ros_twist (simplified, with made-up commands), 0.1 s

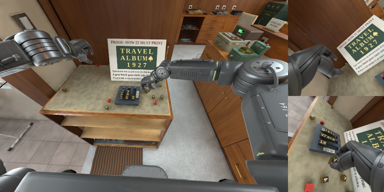R 551 11 98, 0 -3 -100, 47 88 -3, 8, tips 13 25 104, 13 55 105, 5 37 52, -9 36 47, -18 36 43. L 541 268 315, 47 -1 -88, -88 0 -47, 20, tips 12 -17 105, 12 -61 106, 5 -37 62, -8 -34 55, -18 -33 50. Base. Camera 131 5 537, 64 3 -76, 5 -100 0

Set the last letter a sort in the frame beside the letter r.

right_twist: {linear: {x: 0.010, y: 0.145, z: -0.021}, angular: {x: 0.03, y: -0.03, z: 0.73}}
right_gripper: {position: 0.000}
right_thumb: {thumb_x: 0.000, thumb_y: 0.000, thumb_z: 0.000}
right_index: {index_x: 0.000, index_y: 0.000, index_z: 0.000}
right_middle: {middle_x: 0.000, middle_y: 0.000, middle_z: 0.000}
right_ring: {ring_x: 0.000, ring_y: 0.000, ring_z: 0.000}
right_little: {little_x: 0.000, little_y: 0.000, little_z: 0.000}
left_twist: {linear: {x: 0.000, y: 0.000, z: 0.000}, angular: {x: 0.00, y: 0.00, z: 0.00}}
left_gripper: {position: 0.019}
left_thumb: {thumb_x: 0.000, thumb_y: 0.000, thumb_z: 0.000}
left_index: {index_x: 0.000, index_y: 0.000, index_z: 0.000}
left_middle: {middle_x: 0.000, middle_y: 0.000, middle_z: 0.000}
left_ring: {ring_x: 0.000, ring_y: 0.000, ring_z: 0.000}
left_little: {little_x: 0.000, little_y: 0.000, little_z: 0.000}
cmd_vel: {linear: {x: 0.000, y: 0.000}, angular: {z: 0.00}}
